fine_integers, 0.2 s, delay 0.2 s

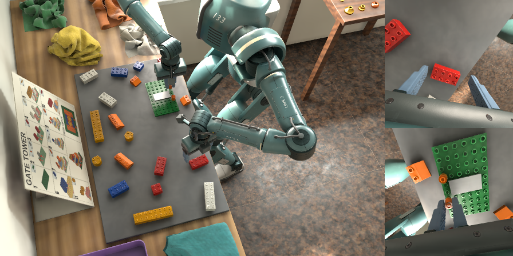R 276 25 52, 0 -1 -100, 100 -8 0, 15. L 295 341 64, -1 -1 -100, -98 -19 1, 82. Base. Camera 626 933 1373, -23 -45 -86, -92 38 5
27616,2521,5216,23008,21257,-124,1454,29460,34125,6399,24130,-19893,-58,8198,0,0,0

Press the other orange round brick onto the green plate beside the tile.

27676,2469,4813,23031,21264,-119,0,29552,35863,5826,22877,-21369,-74,8198,-12,-7,0
